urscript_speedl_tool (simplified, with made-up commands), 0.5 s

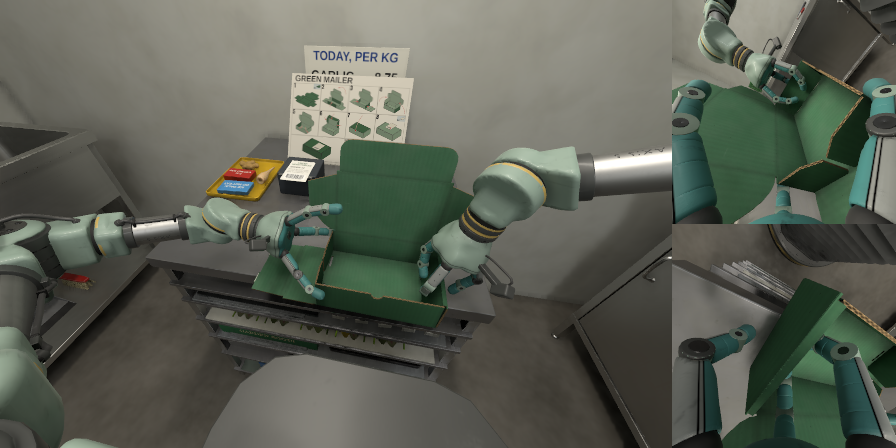R 189 414 294, -20 98 4, -96 -21 20, 44, tips 0 -44 147, 20 13 147, -18 12 147. L -5 353 335, 97 8 -21, -23 50 -84, 142, tips 0 95 139, 78 -45 142, -83 -50 138. Base. Head 11 41. Camera 1303, 0 66 75, 100 0 0

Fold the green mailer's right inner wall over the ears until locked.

right: speedl(in_tool([0.000, -0.004, -0.002, -0.13, 0.00, 0.00]), a=5)
right: rq_move(192)
right: set_thumb([0.000, 0.007, 0.001])
right: set_index([-0.012, -0.007, -0.002])
right: set_middle([0.003, -0.002, -0.003])
left: speedl(in_tool([0.000, 0.000, 0.001, 0.00, 0.00, 0.00]), a=5)
left: rq_move(1)
left: set_thumb([0.000, 0.000, 0.000])
left: set_index([0.000, 0.000, 0.000])
left: set_middle([0.000, 0.000, 0.000])
set_base([0.000, 0.000, 0.000])
set_head([0.00, 0.00])
